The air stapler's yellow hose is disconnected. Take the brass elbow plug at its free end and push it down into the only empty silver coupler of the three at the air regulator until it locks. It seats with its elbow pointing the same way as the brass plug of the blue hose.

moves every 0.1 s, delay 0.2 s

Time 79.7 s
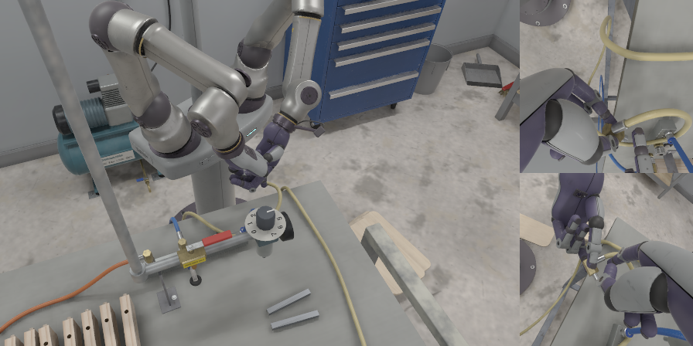C548 R486682405471595490591531527000t536586604i530628631m506528583r489524577 L497694421447506415519404482000t514460636i524435638m505468580r489472571

R471493478493507496500i500497501 L491494496503487508500t504488497i499513496
R471494478492507496500 L491493495503485508500t504485495i499515494
R470495478491507495500 L489492495504484507500t504483495i498518493
R470495479491507495500 L488492494506484507500t504481493i498520491
R470496479490507495500 L488492493508484506500t505478492i498522490
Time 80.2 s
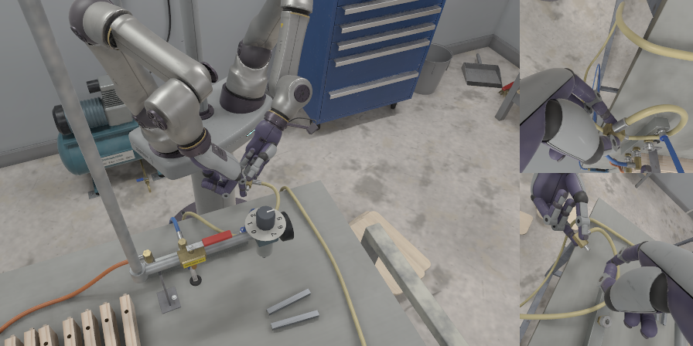C548 R473676393476595482596526513000t536586604i529624633m506528583r489524577 L494691419463504407533407483000t516461637i524435638m506468580r489473570

R470498479490508494500 L488492492509485505500t505481493i499519492
R469499480490507494500 L487492493510485503500t505488497i499512496
R469499480490507494500 L489493492510484502500t504489497i499511496
R469500480490507494500 L489492491508484502500t504488496i499513495
R470501481489508494500 L489492490508484501500t504488497i499512496
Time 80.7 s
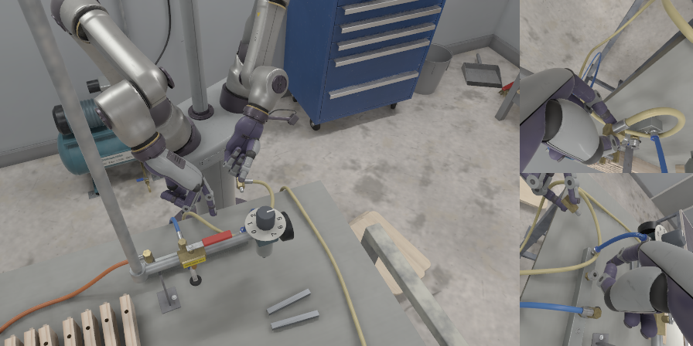C548 R456674381484593468599516496000t536586604i529624633m505528583r489524577 L488687415490516402548414481000t516461637i524435638m506468580r489473570

R472502483489508495500 L490494490508484501500t504487496i499513495
R473502484489507495500 L491495489506483501500t504486496i499514495
R479502487491506496500 L491495489505483501500t504488497i499512496
R483502491493506497500 L490496488504482502500t504487496i499513495
R491502495 L490496487503483504500t504488497i499512496
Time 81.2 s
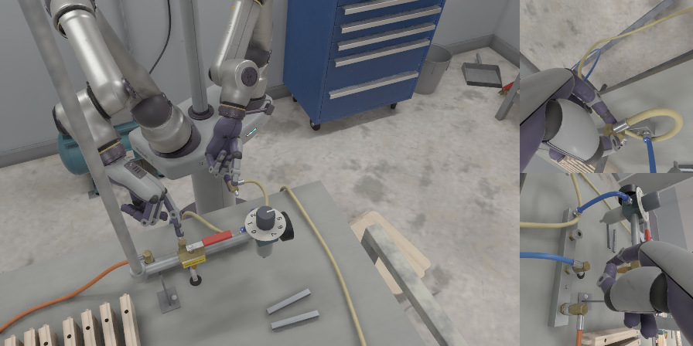C548 R442674371488588453598504481000t536586604i529624633m506528583r489524577 L484684410516529406556418484000t516462637i524435638m505468580r489473570

L491496487503483506500t504487496i499513495
L492496488503484508500t504488497i499512496
L493495488502485509500
L494495488502486511500
R500500500 L493496488502487513500
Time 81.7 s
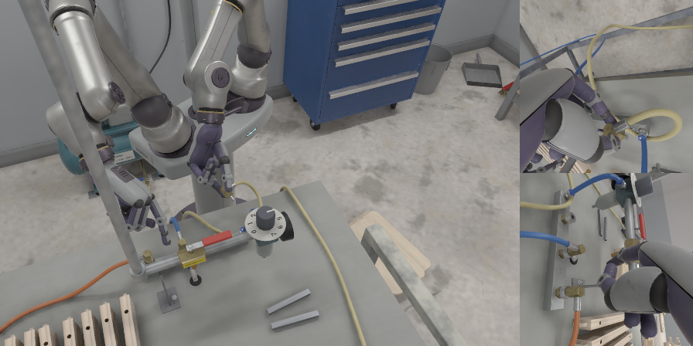C548 R436675367488584447597498475000t536586604i529624633m506528583r489524577 L480683404543539418565424498000t516461637i524435638m505468579r489473570

L494497489502489513500
L495497489503490514500
L497497488503491515500
L498498488502492515500
L499498488502491516500
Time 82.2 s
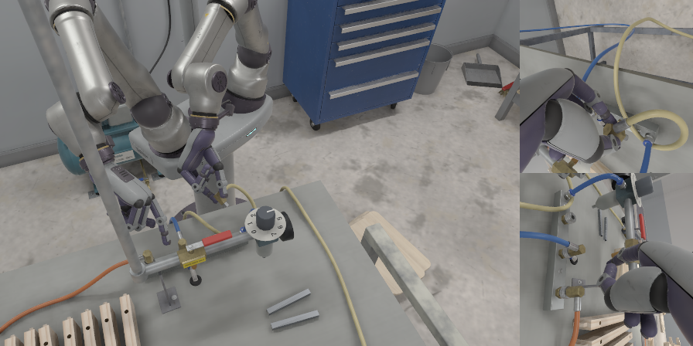C548 R436675368488584447597498475000t536586604i529624633m506528583r489524577 L477681398551553432579441513000t516462637i524435638m505468579r489473570

L499499488503492516500
L500499488503492517500
L501499488502492517500
L501499488502493516500
L502500488502493516500
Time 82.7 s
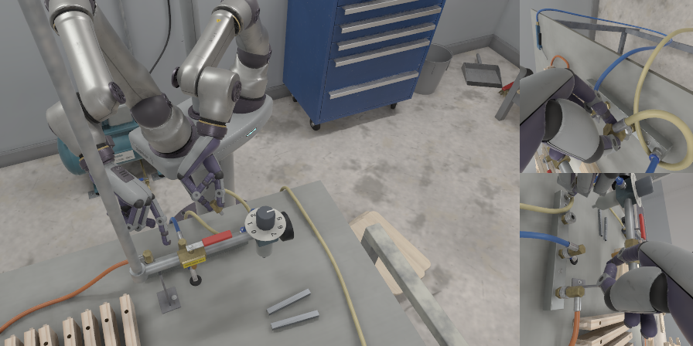C548 R436675368488584447597498475000t536586604i529624633m506528583r489524577 L476681392541572444591469526000t516462637i524435638m505468579r489473570

L502501489502493517500
L502500489501493517500t504488496
L502501489501493517500
L503502489502493517500
L504503490502493517500
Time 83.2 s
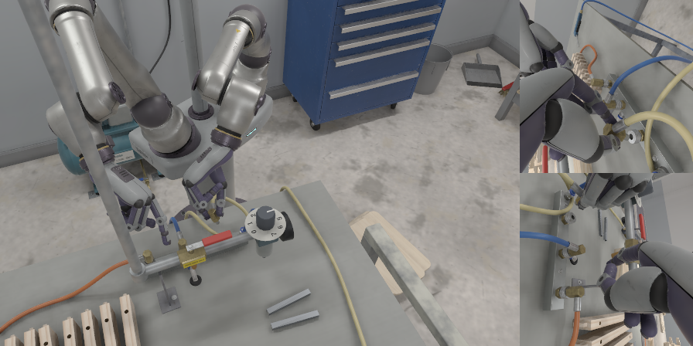C548 R436675368488584447597498475000t536586604i529624633m505528583r489524577 L476681386525583451593494537000t516462637i524435638m505468579r489473570

L503503491501494515500
L503502492501495512500t505489497
L502502494501496510500
L502501497501498506500t505488497i499514495
Lt505489497i499512495
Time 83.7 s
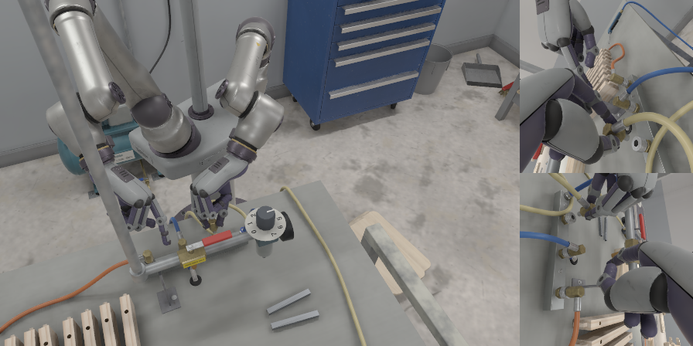C548 R436675368488584447597498475000t536586604i529624633m506528583r489524577 L477683381504589455584521549000t516461637i524434638m506468579r489473570

Lt505486496i499514495
Lt506483494i499516493
Lt506481493i499519492
Lt506484495i499516494
Lt506482494i498519492
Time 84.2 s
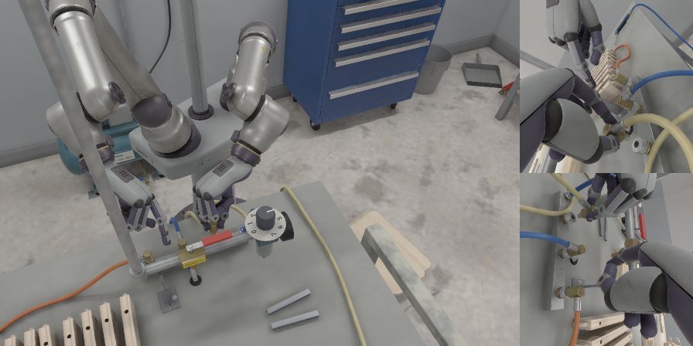C548 R436675368488584447597498475000t536586604i529624633m505528583r489524577 L478683380500590456582525551000t516461637i524435638m506468579r489473570

Lt506484495i499517494
L500500500500498500500
L501501499501494500500t506482494i498519492
L502503499503492500500
L502504499503492501500t506484495i498517493
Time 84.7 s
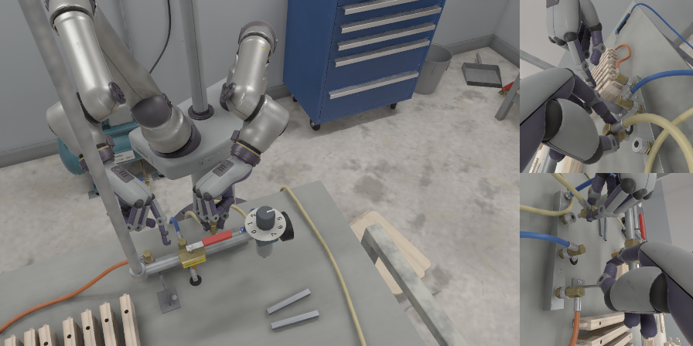C548 R436675368488584447597498475000t536586604i529624633m506528583r489524577 L478683380500590456582525552000t516461637i524435638m505468579r489473570

L501506499502493501500t507484495
L501508500501495500500
L501509500
L500509500
L500507500
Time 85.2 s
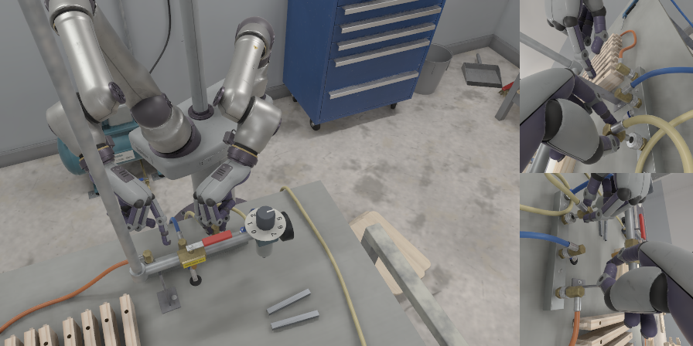C548 R436675368488584447597498475000t536586604i529624633m506528583r489524577 L479686380505592460574523563000t516461637i524435638m506468579r489473570

L500503500
Lt507480493i498520491
Lt507481494i498519492
hold
Lt507478492i498522490
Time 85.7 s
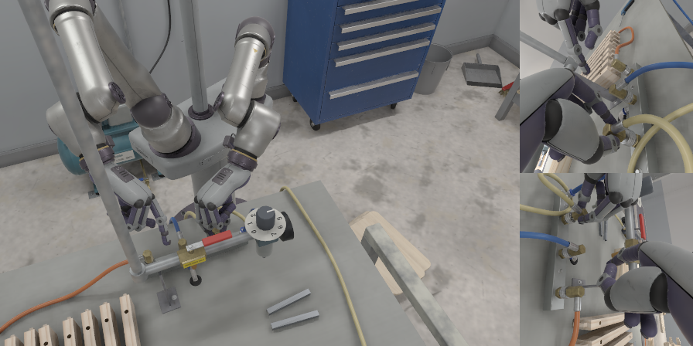C548 R436675368488584447597498475000t536586604i529624633m505528583r489524577 L479689380505592460574523563000t516461637i524435638m506468579r489473570

Lt508474490i498525488
Lt507479492i498520491
L500500500500499500500t507481493i498518492
L500501500500498501500t508480493i499520492
L500501500500498502500t508476491i498524489
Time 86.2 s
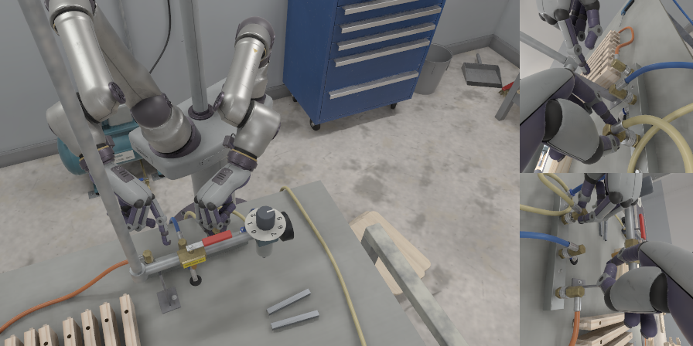C548 R436675368488584447597498475000t536586604i529624633m505528583r489524577 L479689380505592460574523563000t516461637i524436638m505468579r489473570

L501501500500498501500
hold
L500501500
Lt507480493i498521491
Lt508476491i498524489
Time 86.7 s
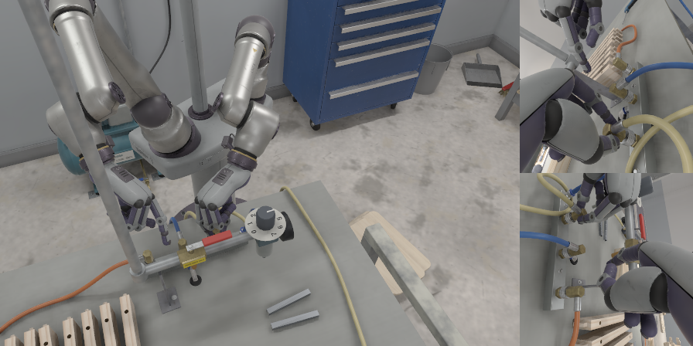C548 R436675368488584447597498475000t536586604i529624633m506528583r489524577 L479689380505592461572524565000t516461637i524435638m506468579r489473570

Lt509472489i498528486
Lt509469486i498531483
Lt509467485i497533482
Lt510464483i498535480
Lt510462481i497537478
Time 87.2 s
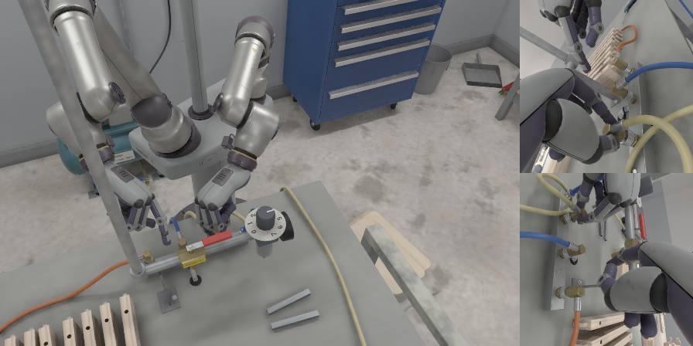C548 R436675368488584447597498475000t536586604i529624633m506528583r489524577 L479690380505592461572524565000t516461637i524436638m506468579r489473570

hold
hold
hold
hold
hold
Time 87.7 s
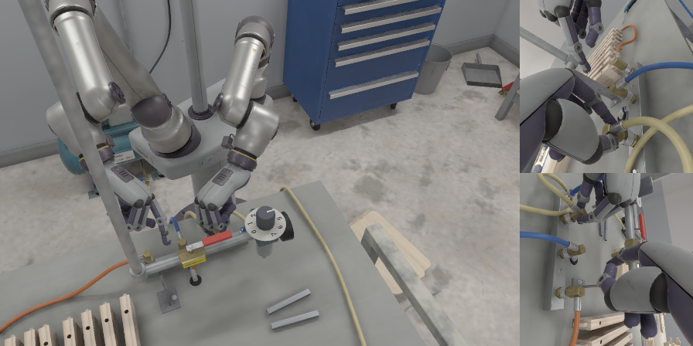C548 R436675368488584447597498475000t536586604i529624633m506528583r489524577 L479690380505592461572524565000t515460636i524436638m505468579r489473570

hold
hold
hold
Lt512463482
hold
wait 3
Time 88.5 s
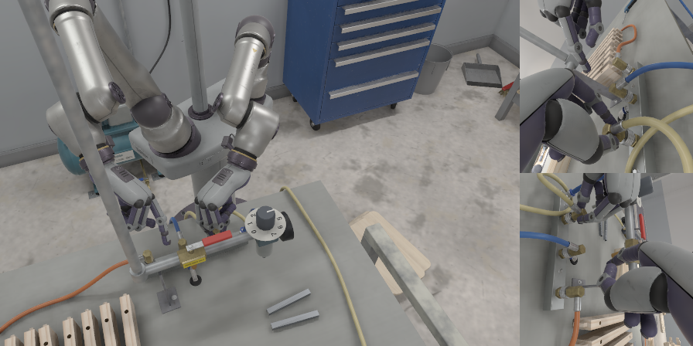C548 R436675368488584447597498475000t536586604i529624633m505528583r489524577 L479690380505592461572524565000t515460637i524436638m506468579r489473570

hold
L500505499t512461480i497539476
L500509499t512459478i497540474
L501513500t513459478
L501518499i497541474
L500518499t508459478i497539475
hold
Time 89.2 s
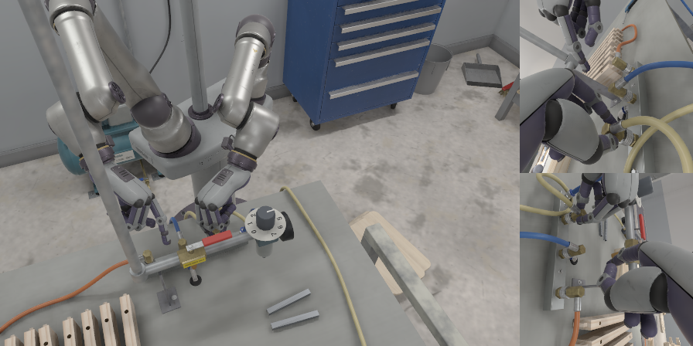C548 R436675368488584447597498475000t536586604i529624633m505528583r489524577 L479690380505591459572525565000t515460636i524436638m506468579r489473570

L500512499
L501507498
L501503498
L501500498
L500499498
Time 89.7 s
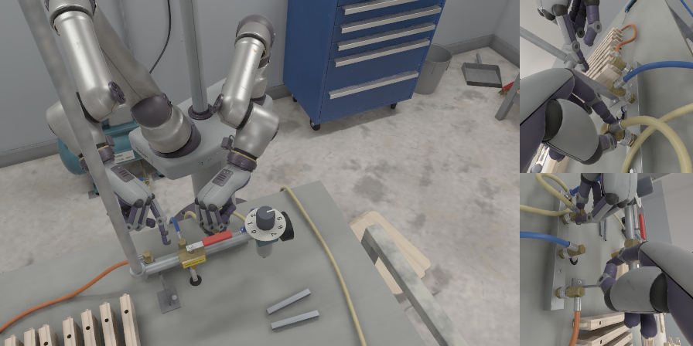C548 R436675368488584447597498475000t536586604i529624633m506528583r489524577 L479691380505592460571525565000t513459636i524435638m506467579r489473570

hold
L501499498
hold
hold
L501497498
hold
L501496498
L501495498
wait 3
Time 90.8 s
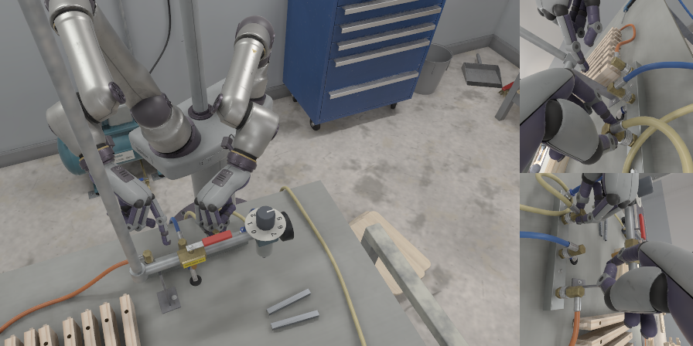C548 R436675368488584447597498475000t536586604i529624633m506528583r489524577 L479690380505592461572523566000t514459636i524436638m506467579r489473570

L501497499t503478492i498521491
L501499499t500499500i500499500m500500499
Lt500501500m500500499
R499499501 Lt500501500i500499500m500500499
R497497505 Lt500501499i500499499m500500499
R493494509 L500498500t500502499i500499499m500500499
R490492513 L499489502t501511500i501492500m500500506r500499507
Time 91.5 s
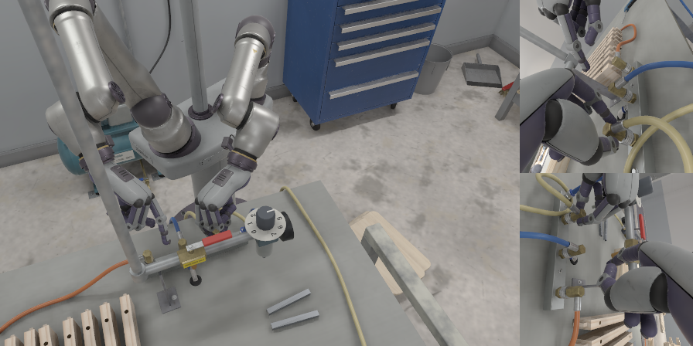C548 R436674368488584447597498475000t536586604i529624633m505528583r489524577 L479690380505592461572524565000t514462637i524432638m506467579r489473570

R488490516 L497478506t501515500i501485500m500498508r500499510
R487489517 L496469513t502512501i501489501m500498510r500499510
R487489517 L496465522t501505500i500497500m500497510r500498510
R487488518 L498465532m500498509r500498508
R487488518500500500500 L500470538t501500500m500498508
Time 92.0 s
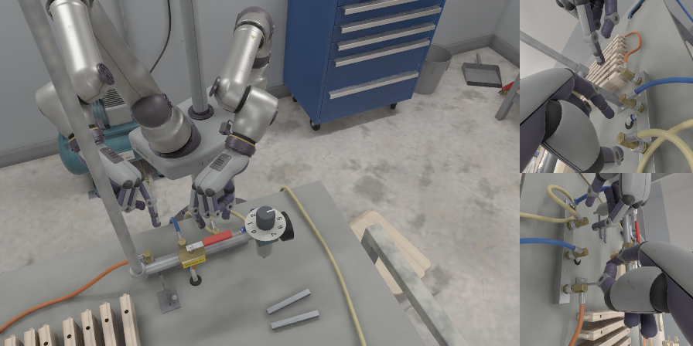C548 R430669376488584447597498475000t536586604i529624633m506528583r489524577 L478680384505592460572524565017t516476637i525419638m506466589r489472581

R487489517 L501477542
R488490516 L502483543
R490492512 L503490536
R493494509 L502495527
R496497505 L501498515
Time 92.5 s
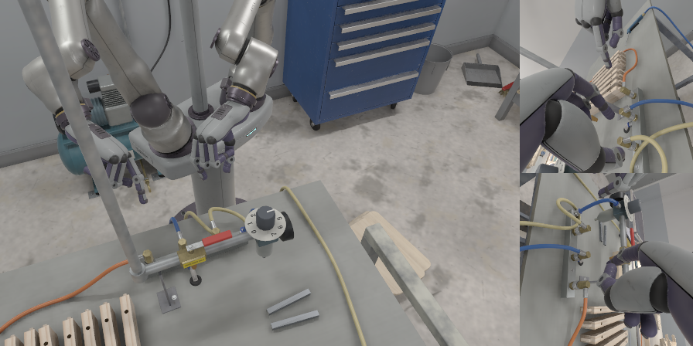C548 R423663385488584447597498475000t536586604i529624633m505528583r489524577 L478666405505591460572525565018t517477637i525421638m506464598r489470588

hold
hold
hold
R500500500
hold
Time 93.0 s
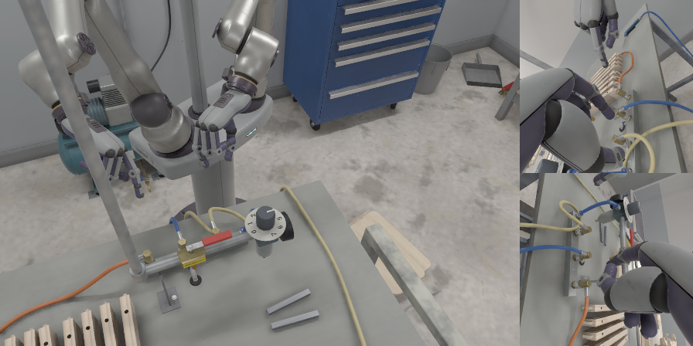C548 R421662387488584447597498475000t536586604i529624633m505528583r489524577 L478665411505592460572524565018t517477637i525421638m505464598r489470588

hold
hold
hold
hold
hold
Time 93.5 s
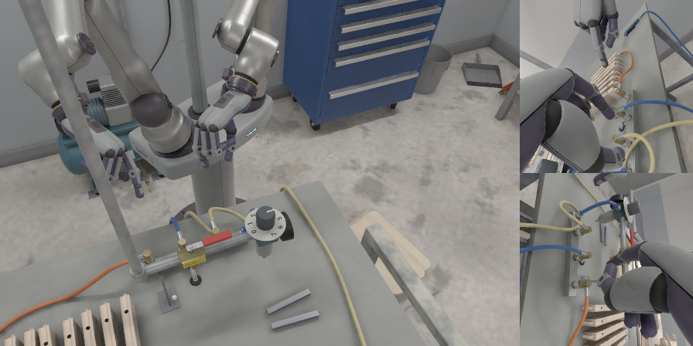C548 R421662387488584447597498475000t536586604i529624633m505528583r489524577 L478665410505592460572524565018t517477637i525421638m506464598r489470588

done
